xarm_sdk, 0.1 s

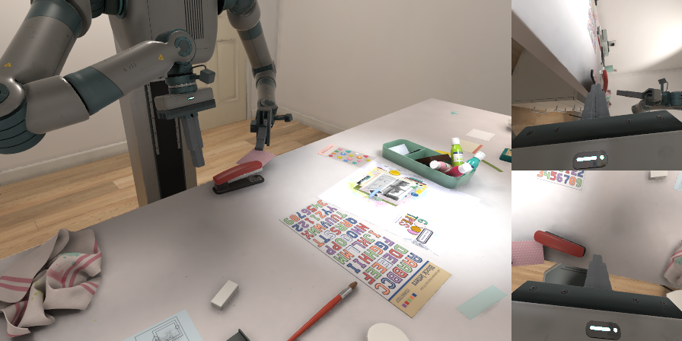R 426 -147 104, 21 2 -98, 8 -100 0, 0. L 353 113 37, 68 -72 -14, 9 -10 99, 0. Camera 1046 -497 465, -66 57 -48, 65 76 2
right.set_servo_cartesian([425.5, -146.6, 104.0, -179.9, -12.4, 4.5])
right.set_gripper_position(0)
left.set_servo_cartesian([353.1, 112.5, 37.1, 98.0, 0.0, 43.2])
left.set_gripper_position(0)

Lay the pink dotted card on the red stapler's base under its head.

right.set_servo_cartesian([426.2, -146.5, 103.8, -179.8, -12.4, 4.5])
left.set_servo_cartesian([390.2, 81.1, 30.3, 98.2, 0.0, 43.2])
